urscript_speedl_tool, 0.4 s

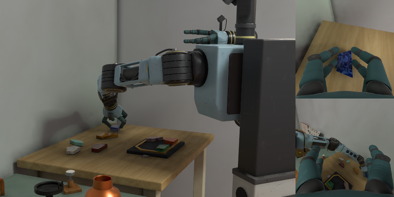R 168 37 1581, -98 7 -20, -21 -23 95, 112, tips 19 -66 131, 19 66 131, -19 66 131, -19 -66 131. L -140 423 1873, 12 72 68, 98 0 -18, 26, tips 19 22 131, 19 -20 130, -19 -26 132, -19 26 131. Base. Camera 464, 0 16 99, 100 -1 0

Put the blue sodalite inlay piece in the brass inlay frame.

speedl(in_tool([0.000, -0.001, 0.001, 0.00, 0.00, 0.00]), a=5) # right
rq_move(0) # right
set_thumb([0.000, 0.000, 0.000]) # right
set_index([0.000, 0.000, 0.000]) # right
set_middle([0.000, 0.000, 0.000]) # right
set_ring([0.000, 0.000, 0.000]) # right
speedl(in_tool([0.000, 0.058, -0.089, 0.50, -0.01, -0.52]), a=5) # left
rq_move(188) # left
set_thumb([0.000, 0.000, 0.000]) # left
set_index([0.000, 0.000, 0.000]) # left
set_middle([0.000, 0.007, -0.003]) # left
set_ring([0.000, -0.005, 0.001]) # left
set_base([0.000, 0.000, 0.000])
